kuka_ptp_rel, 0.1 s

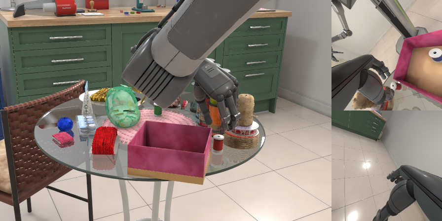R joints 27 46 96 42 -83 12, 687 -495 253, 0 0 -100, 100 0 0, 114, tips 18 -13 147, 25 124 148, 5 125 149, -15 125 145, -33 123 122. L joints 26 38 67 75 -107 -126, 590 452 84, 24 -14 -96, 53 84 1, 39, tips 18 -27 148, 29 -84 149, 8 -85 149, -11 -48 79, -26 -46 71. Torso joints 811. Camera -328 319 452, 90 27 -35, 29 -96 3

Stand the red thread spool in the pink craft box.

L: PTP_REL {A1 0.04, A2 -0.01, A3 -0.14, A4 -0.04, A5 0.01, A6 -0.10}
L: GRIP(39.2)
